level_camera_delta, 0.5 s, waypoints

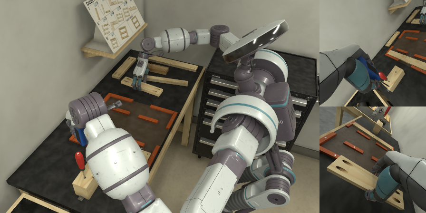R -84 1062 1390, 0 100 0, -46 0 -89, 52, tips 22 18 153, 30 90 155, 6 91 154. L -246 750 674, 0 100 0, 68 0 -74, 36, tips 22 -30 153, 29 -86 155, 6 -86 154. Base. Camera 1154, 2 66 75, 100 -3 0

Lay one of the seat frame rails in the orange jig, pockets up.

R510507357499572500485t503537491i500475493m500486496 L501499500500500500485t503466489i500523493m500512496 B500500500
